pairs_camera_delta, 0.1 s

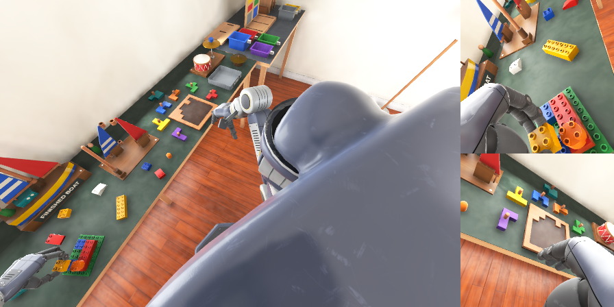R -25 -100 661, 0 50 87, -73 -59 34, 96, tips 15 -12 123, 21 106 124, 4 106 125, -13 107 122, -28 104 102. L -557 366 539, 1 47 88, -5 88 -47, 25, tips 15 -27 124, 24 -67 125, 5 -68 125, -10 -43 56, -22 -42 51. Base. Camera 725, 0 -50 -87

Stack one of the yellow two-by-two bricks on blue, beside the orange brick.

R: position x=+0 y=+0 z=+0 | L: position x=-2 y=+2 z=+2 rotation rx=-0.1 ry=-0.1 rz=+0.0 grip=-15 thumb thumb_x=+5 thumb_y=-38 thumb_z=-17 index index_x=-3 index_y=+22 index_z=-8 middle middle_x=+0 middle_y=+19 middle_z=-8 ring ring_x=+0 ring_y=+0 ring_z=+0 little little_x=+1 little_y=+0 little_z=+0 | base forward=+0 left=+0 turn_left=+0.0
